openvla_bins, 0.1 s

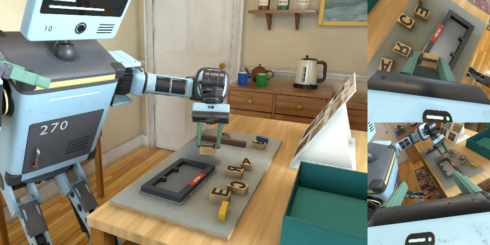R -307 -93 623, 59 19 78, 73 29 -62, 110. L 73 62 928, -10 93 -35, -99 -6 14, 47. Base. Camera 426, 1 -96 -29

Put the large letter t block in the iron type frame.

128 128 128 128 128 128 255 121 131 125 128 145 133 83 128 128 128
